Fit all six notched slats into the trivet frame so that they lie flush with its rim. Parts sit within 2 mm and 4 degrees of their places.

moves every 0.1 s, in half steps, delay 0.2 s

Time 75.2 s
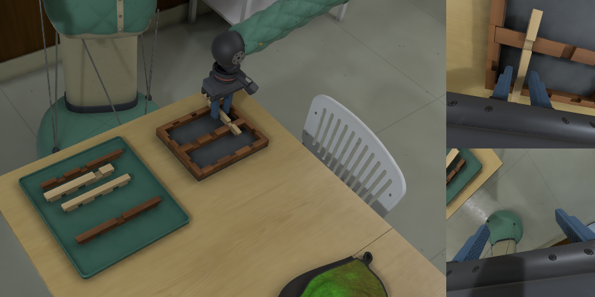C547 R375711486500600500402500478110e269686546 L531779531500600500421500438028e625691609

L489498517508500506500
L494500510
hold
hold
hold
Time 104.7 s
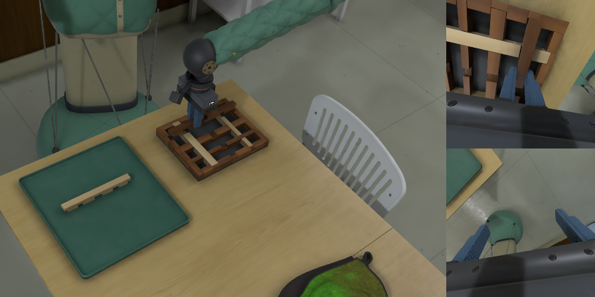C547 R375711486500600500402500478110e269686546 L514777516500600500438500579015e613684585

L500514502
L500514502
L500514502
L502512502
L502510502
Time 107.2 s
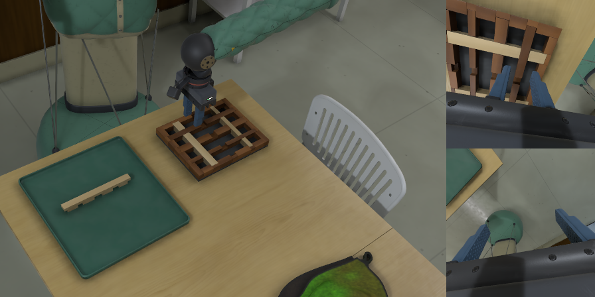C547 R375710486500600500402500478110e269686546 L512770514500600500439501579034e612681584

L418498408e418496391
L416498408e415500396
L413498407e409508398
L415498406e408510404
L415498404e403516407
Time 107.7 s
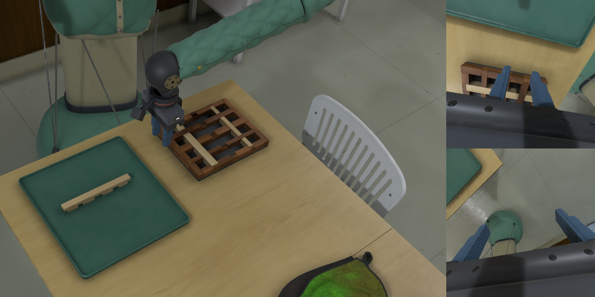C547 R375711486500600500402500478110e269686546 L492769491501600500438500579034e594677560

L422502411e410518420
L434506427e421522434
L454504449e440518452
L475504471498502502500e462516470
L491500488e482514484
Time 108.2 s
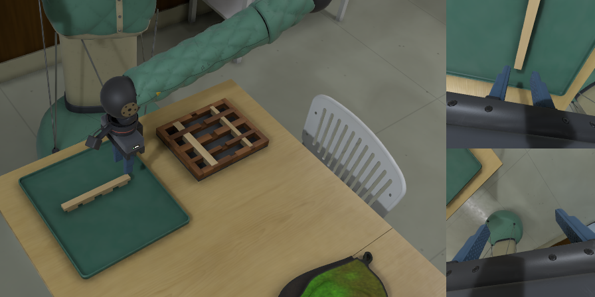C547 R375711486500600500402500478110e269686546 L472770468501600500438500579034e572679540

hold
hold
hold
L498502498
L492508494
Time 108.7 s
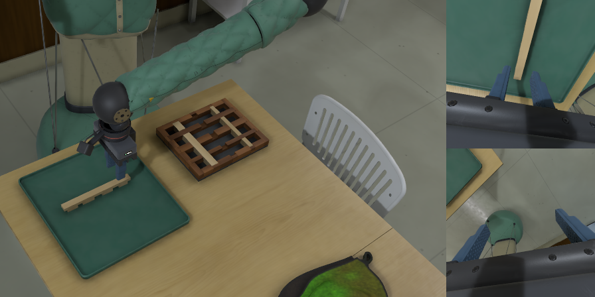C547 R375711486500600500402500478110e269686546 L469771466500600500439500579034e568680537

L483524487500498500500
L476538483
L478548486
L488544491e472532476
L495530497
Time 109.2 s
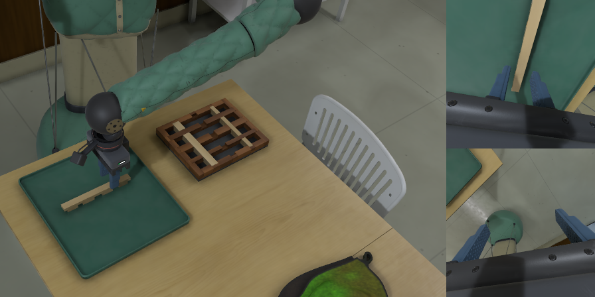C547 R375711486500600500402500478110e269686546 L465777463500600500439500579034e564683534

L498516502
hold
hold
hold
L500496502500500498466
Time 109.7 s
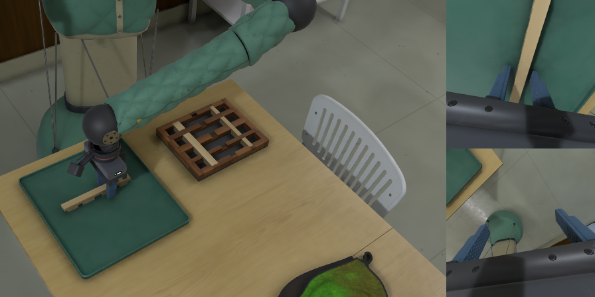C547 R375711486500600500402500478110e269686546 L464784462500600500438500579034e562687531

hold
hold
L502498502
hold
hold
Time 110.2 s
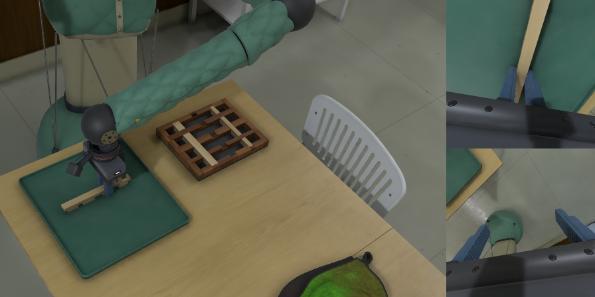C547 R375711486500600500402500478110e269686546 L464783462501600500439501579015e561686531

hold
hold
L500490502
L500478502
L503454503
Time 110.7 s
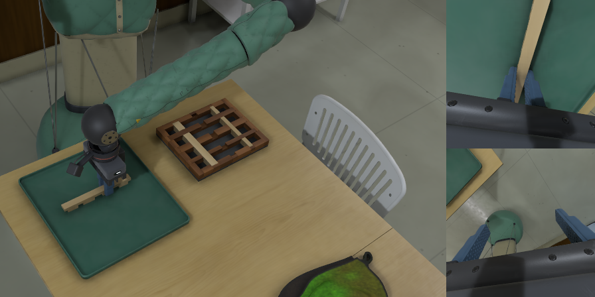C547 R375711486500600500402500478110e269686546 L464783462501600500439500579015e561687531

L505436505500498500500e499476506
L516438515500490500500e511474514
L529452528500478500500e525480521
L552476550500460500500e547482534
L572490566500446500500e562482547
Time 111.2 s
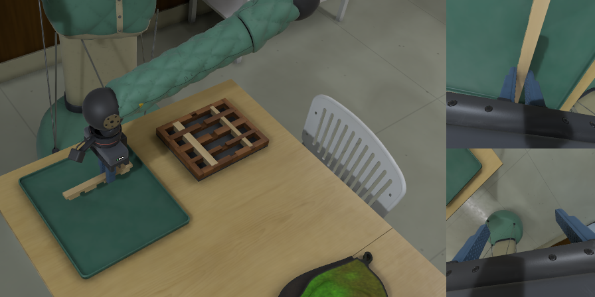C547 R375711486500600500402500478110e269686546 L466772463501600500435501576015e563681534

L587496577500438500500e575486559
L590496582500434500500e576488565
L594496587500430500500e578486573
L594498587502430500500e577490577
L594498587502428500500e574490582
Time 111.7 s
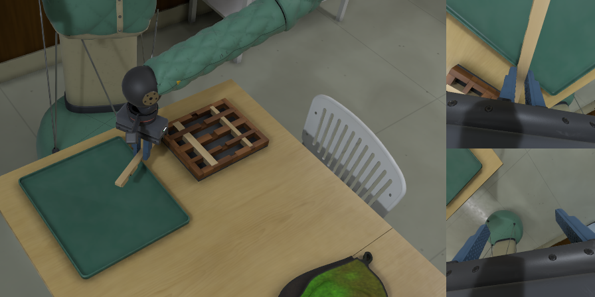C547 R375711486500600500402500478110e269686546 L485770481501600499406501534015e581675549

L591498586502430500500e570498583
L593496584500430500500e572502590
L595498585500430500500e571506597
L586502579500436500500e562510591
L573510570502444500500e557534577
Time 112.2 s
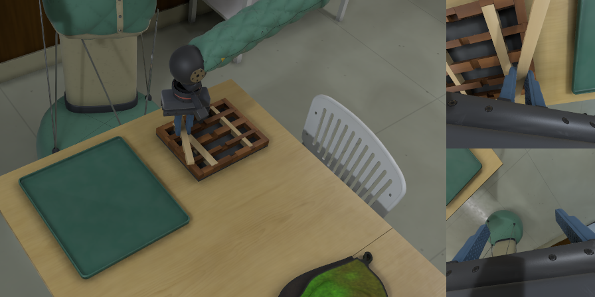C547 R375711486500600500402500478110e269686546 L511770505500600500406500466015e605672578

L550520548502462500500e546556551
L531528528502478500500
L515524513500490500500
L505514503
hold
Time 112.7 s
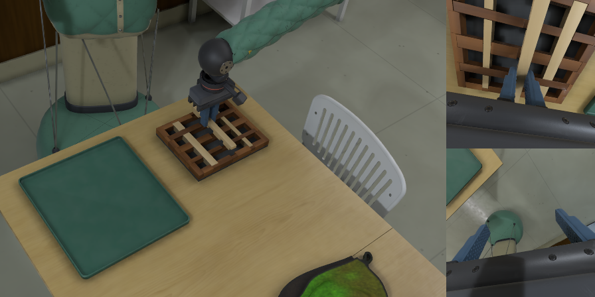C547 R375711486500600500402500478110e269686546 L523775516500600501421501439015e616680592

hold
hold
hold
L500504502
L501508504
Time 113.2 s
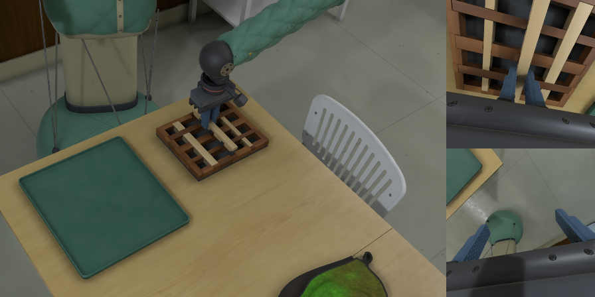C547 R375711486500600500402500478110e269686546 L523776516500600501421500438015e616681592

L501512504502500500500
L500512502
L500514502500500500500
L500514502
L503514503
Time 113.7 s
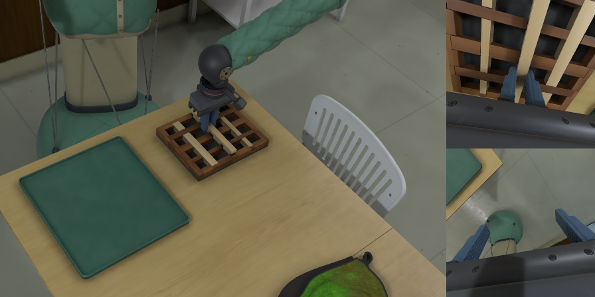C547 R375711486500600500402500478110e269686546 L523779516500600502421501439015e616682591

L502512502
L500512502
L500510502
L500504502
hold
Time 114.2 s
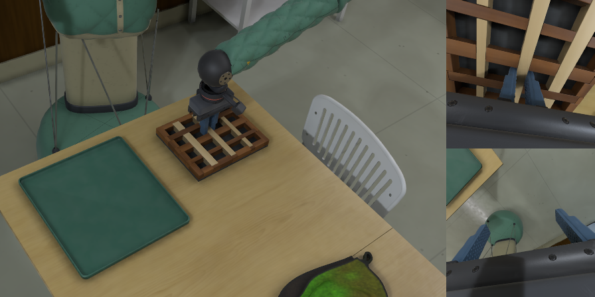C547 R375711486500600500402500478110e269686546 L523783516500600501421501438015e616684590

hold
L502502502500500500514
hold
hold
hold
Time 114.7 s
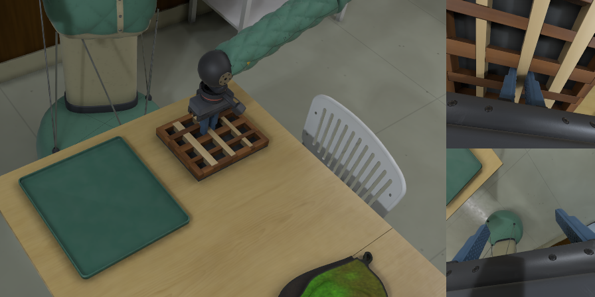C547 R375711486500600500402500478110e269686546 L523783516500600501421501439017e616684590

L500494502
L498488502
L500472502
L500448502e497478507
L499420504e497468513
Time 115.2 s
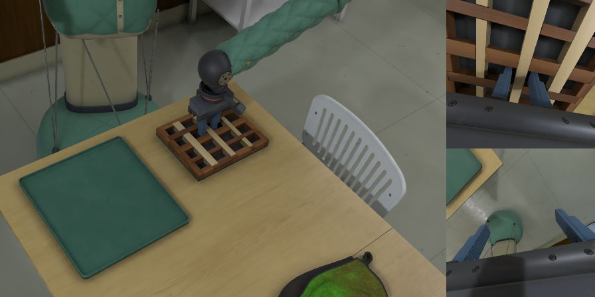C547 R375711486500600500402500478110e269686546 L523782516500600501421501439029e616684590

L495396507e496460517
L492384512500500500540e497458521
L488380519500500500540e495456522
L485380524500500500540e493456522
L483386526500500500540e492458520
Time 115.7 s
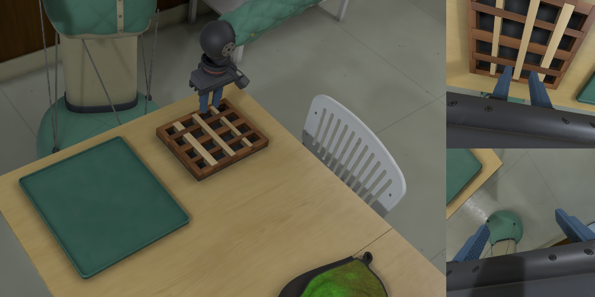C547 R375711486500600500402500478110e269686546 L522756518500600501421501439043e616673597

L485398524500500500540e491462514
L486412520500500500527e490468509
L491442514e492480502
L496468509
L499486504
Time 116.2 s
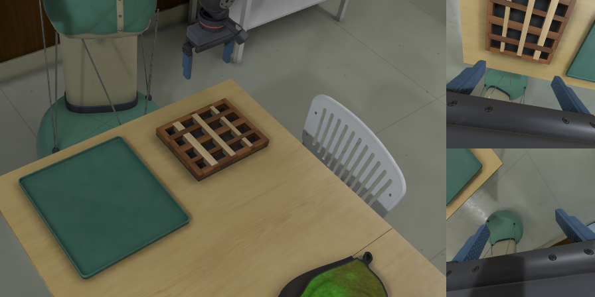C547 R375711486500600500402500478110e269686546 L518733523500600501421501439110e615665603

L501496504
hold
hold
hold
hold
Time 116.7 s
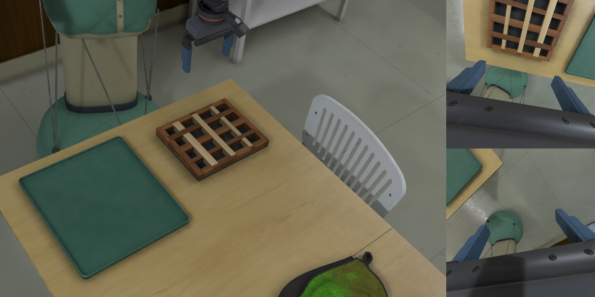C547 R375711486500600500402500478110e269686546 L517731524500600501421501439110e614663603

hold
hold
hold
hold
hold
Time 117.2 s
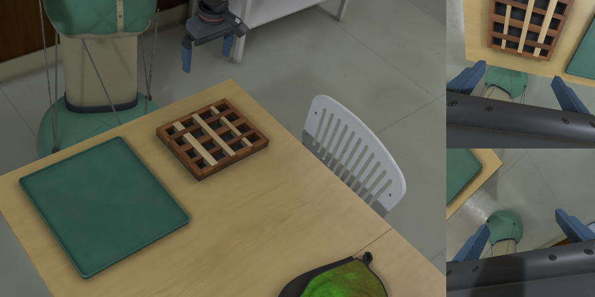C547 R375711486500600500402500478110e269686546 L517731524500600501421501439110e614663603

hold
hold
hold
hold
hold
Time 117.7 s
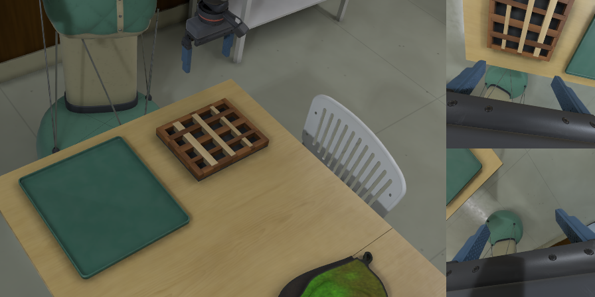C547 R375711486500600500402500478110e269686546 L517731524500600501421501439110e614663603

hold
hold
hold
hold
hold
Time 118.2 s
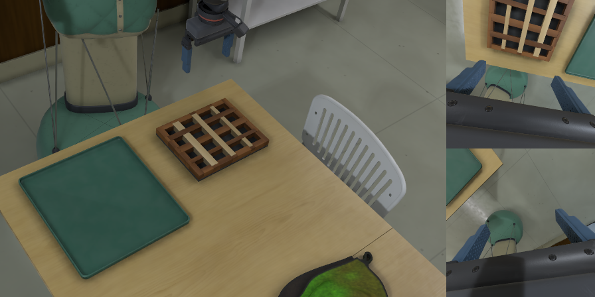C547 R375711486500600500402500478110e269686546 L517731524500600501421501439110e614663603

done
